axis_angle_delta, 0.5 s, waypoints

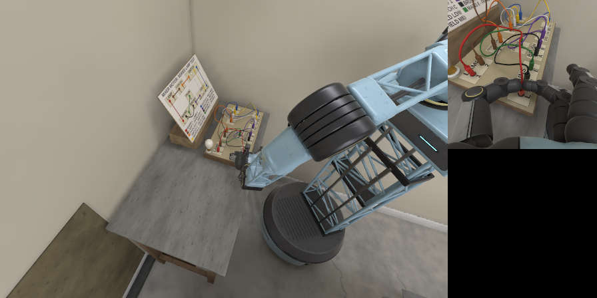R 509 -237 887, -22 -83 -51, -97 26 -1, 0, tips 0 -13 157, 30 95 176, 0 8 159, -30 95 176. Base. Camera 820 333 1732, -20 -58 -79, -96 26 6

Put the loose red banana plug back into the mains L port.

position: 0.0 0.0 -1.0; rotation: -0.05 0.96 0.26 0.1; thumb: 0.0 1.4 -0.8; index: 0.0 -0.1 0.0; middle: 0.0 -2.0 -1.3; ring: 0.0 0.0 0.0
